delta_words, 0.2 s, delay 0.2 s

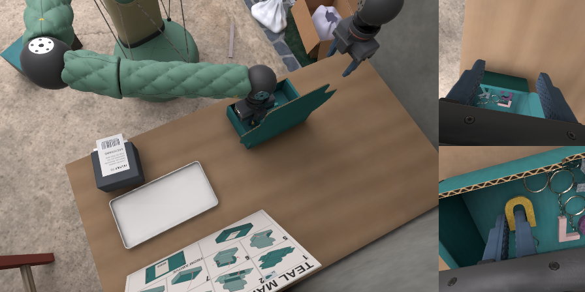R 125 829 381, 3 100 -6, 89 0 46, 10. L 362 672 495, 0 100 0, 47 0 -88, 66. Base. Camera 849, 2 94 33, 100 -2 0

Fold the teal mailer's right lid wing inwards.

R up 13 tipaway 0 open 4 L right 0 B500500500
